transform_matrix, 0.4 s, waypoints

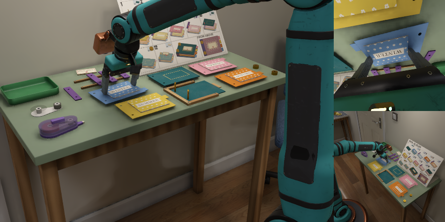R 711 -25 825, 34 -6 -94, 18 98 0, 99. Camera -173 749 1340, 59 -67 -46, -75 -66 0
matrix: -0.925 0.175 0.338 0.711 0.165 0.985 -0.058 -0.025 -0.343 0.003 -0.939 0.825; gripper: 0.099

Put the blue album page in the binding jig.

matrix: -0.924 0.175 0.339 0.710 0.165 0.985 -0.058 -0.025 -0.344 0.003 -0.939 0.842; gripper: 0.088
